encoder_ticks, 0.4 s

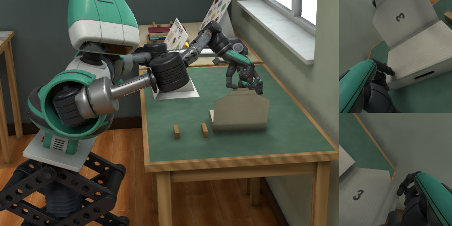R joints 125 -1 -88 72 64 -100 55, 596 68 182, 2 -39 -92, 100 9 -1, 21, tips 16 23 107, 17 71 108, 6 46 63, -10 43 55, -22 42 50. L joints 98 59 -77 66 127 -73 -71, 630 320 42, 6 -16 -98, -33 93 -17, 67, tips 15 12 123, 16 -97 126, 6 -44 74, -10 -40 66, -22 -39 60. Torso joints 115. Base. Camera 500 -1733 760, -8 94 -34, 100 7 -4
3471,2033,1049,2865,2772,911,2674,21,16,23,107,17,71,108,6,46,63,-10,43,55,-22,42,50,3161,2722,1170,2795,3498,1217,1241,67,15,12,123,16,-97,126,6,-44,74,-10,-40,66,-22,-39,60,115,0,0,2048

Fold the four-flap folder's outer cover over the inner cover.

3425,2195,1067,3027,2779,981,2741,26,16,19,107,17,75,108,6,45,64,-11,42,56,-22,42,50,3164,2720,1165,2796,3490,1214,1247,65,15,12,123,16,-93,127,6,-44,74,-10,-40,66,-22,-39,59,114,0,0,2048
